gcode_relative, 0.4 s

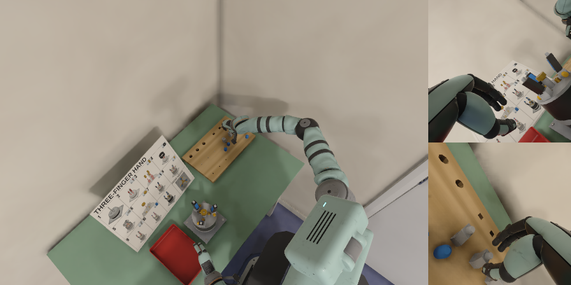R 590 -488 871, -4 -26 -97, 99 -15 0, 29, tips 13 19 104, 20 60 105, 5 60 105. L 379 93 954, 62 -32 -72, -64 32 -70, 24, tips 13 -21 104, 18 -58 105, 4 -58 105. Base. Camera 196 250 2086, 30 -44 -85, -84 -54 -1

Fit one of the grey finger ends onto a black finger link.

T1 G91 G1 X-1.2 Y-0.8 Z-5.6 A0.0 B0.0 C0.0 S29.0
T2 G91 G1 X0.0 Y0.0 Z0.0 A0.0 B0.0 C0.0 S24.1
